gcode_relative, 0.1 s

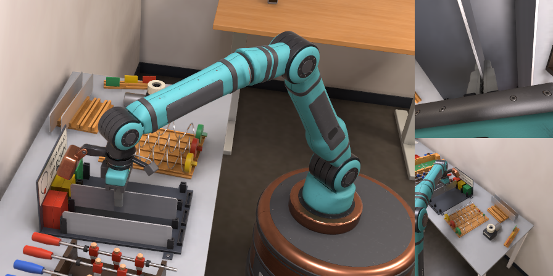R 560 703 874, 0 0 -100, -20 98 0, 3. Base. Camera 51 1907 2013, 20 -79 -58, -95 -30 9

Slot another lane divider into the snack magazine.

G91 G1 X0.0 Y0.9 Z-6.7 A0.0 B0.0 C0.0 S0.0
